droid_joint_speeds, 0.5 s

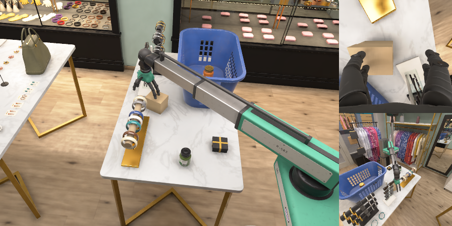R joints 39 223 253 0 -90 -16, 791 -606 113, 0 0 -100, 92 -40 0, 126, tips 19 -74 146, 18 74 147, -18 74 147, -18 -74 147. Torso joints 769. Camera 560 616 1135, 5 -72 -69, -99 -10 3

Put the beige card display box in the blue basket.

[0.00, -0.006, -0.006, 0.00, 0.00, -0.03, 0.00, 0.000, 0.005, 0.000, 0.000, -0.004, 0.000, 0.000, -0.005, 0.000, 0.000, 0.004, 0.000, 0.000]
